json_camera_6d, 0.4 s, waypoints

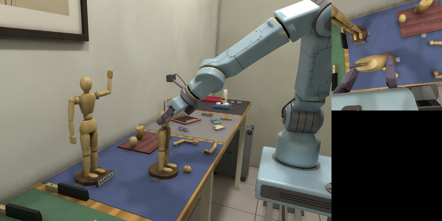R 12 18 808, -64 62 45, 42 -21 88, 60. Base. Camera 1223, 2 -97 -24
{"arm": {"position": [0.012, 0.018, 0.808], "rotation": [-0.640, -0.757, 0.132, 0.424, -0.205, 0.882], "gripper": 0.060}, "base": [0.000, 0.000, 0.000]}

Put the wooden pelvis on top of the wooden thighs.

{"arm": {"position": [0.012, 0.027, 0.811], "rotation": [-0.640, -0.757, 0.132, 0.423, -0.205, 0.883], "gripper": 0.051}, "base": [0.000, 0.000, 0.000]}
